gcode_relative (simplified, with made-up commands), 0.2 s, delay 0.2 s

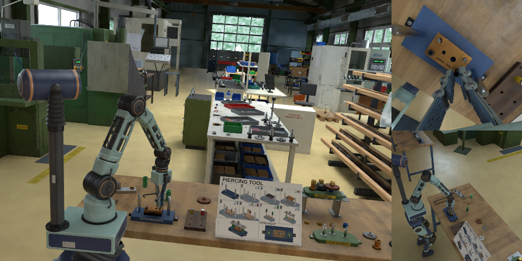R 360 -217 98, 2 0 -100, 78 -63 2, 12. Base. Camera -1326 -420 906, 97 3 -23, 5 -100 8

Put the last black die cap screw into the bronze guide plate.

G91 G1 X0.1 Y-0.1 Z-4.5 A0.0 B0.0 C0.0 S0.0
